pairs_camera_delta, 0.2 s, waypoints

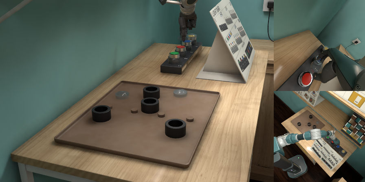R 208 -245 1535, 3 92 39, 15 -39 91, 43, tips 14 16 124, 24 74 125, 6 74 125, -10 43 56, -22 42 50. Base. Camera 494, -3 -92 -39

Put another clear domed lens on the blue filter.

position x=+18 y=-11 z=+38 rotation rx=+0.5 ry=+4.2 rz=+1.5 grip=-15 thumb thumb_x=+1 thumb_y=+16 thumb_z=-3 index index_x=-1 index_y=-8 index_z=-2 middle middle_x=+0 middle_y=-6 middle_z=-1 ring ring_x=+0 ring_y=-1 ring_z=+0 little little_x=+1 little_y=-1 little_z=+1 | base forward=+0 left=+0 turn_left=+0.0
